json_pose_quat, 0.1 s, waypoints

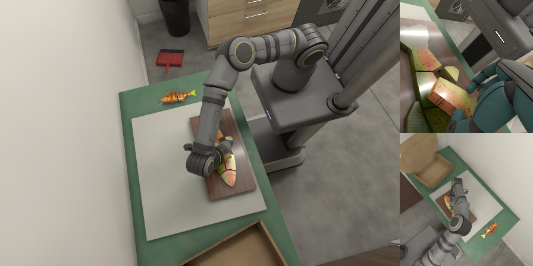R 388 200 71, 2 -9 -100, -91 -41 2, 18, tips 14 18 91, 14 59 92, 5 38 53. Base. Camera 475 432 838, -3 -39 -92, -97 24 -7
{"arm": {"position": [0.388, 0.200, 0.071], "rotation": [0.033, 0.839, -0.542, 0.033], "gripper": 0.018, "thumb": [0.014, 0.018, 0.091], "index": [0.014, 0.059, 0.092], "middle": [0.005, 0.038, 0.053]}, "base": [0.000, 0.000, 0.000]}

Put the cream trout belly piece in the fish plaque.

{"arm": {"position": [0.371, 0.181, 0.066], "rotation": [0.039, 0.756, -0.653, 0.024], "gripper": 0.003, "thumb": [0.014, 0.023, 0.089], "index": [0.015, 0.052, 0.090]}, "base": [0.000, -0.001, 0.000]}
